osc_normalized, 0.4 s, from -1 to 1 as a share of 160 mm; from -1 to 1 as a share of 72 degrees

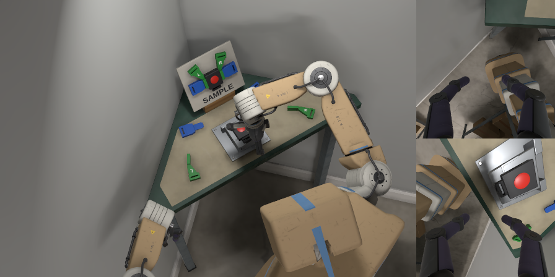R 387 -291 100, -11 -9 -99, 61 -79 0, 60, tips 0 -39 146, 0 38 147. L 421 153 80, 0 0 -100, -29 -96 0, 60, tips 0 39 146, 0 -38 147. Base. Camera -99 371 1877, 32 -29 -90, -78 -62 -8

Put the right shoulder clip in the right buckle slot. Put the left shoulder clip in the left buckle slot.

[-0.006, 0.014, 0.006, -0.002, -0.001, 0.000, 0.05, 0.000, 0.000, 0.000, 0.000, 0.000, 0.000, -0.008, 0.014, 0.001, -0.002, -0.001, 0.000, 0.03, 0.000, 0.000, 0.000, 0.000, 0.000, 0.000, 0.021, -0.024, -0.012]
